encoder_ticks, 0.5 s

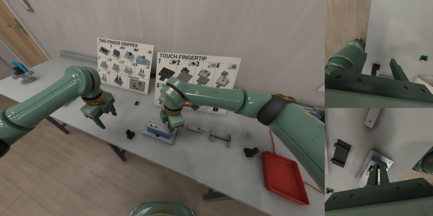R joints 84 20 -83 104 -144 117 113, 439 -39 73, -1 0 -100, -94 -35 1, 7. L joints 66 47 -54 113 124 -137 -5, 463 241 102, 0 0 -100, 92 -38 0, 66. Torso joints 270. Base. Head 0 48. Camera 173 1 503, 67 0 -75, 0 -100 0
3000,2274,1102,3235,413,3376,3335,7,2801,2586,1437,3337,3456,494,1990,66,270,0,0,2048,2047,2596

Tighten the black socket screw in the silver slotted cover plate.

3049,2282,1042,3245,481,3301,3025,22,2801,2586,1437,3337,3456,494,1989,66,270,0,0,2048,2048,2596
